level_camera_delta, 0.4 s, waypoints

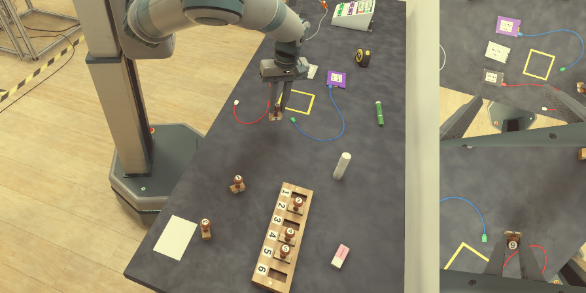R 184 656 759, 0 100 0, -99 0 -12, 23. L 260 479 1040, 0 100 0, 6 0 -100, 128. Base. Camera 755, 1 74 67, 100 -1 0

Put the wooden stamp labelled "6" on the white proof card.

R395479362500519501495 L500500500 B500500500
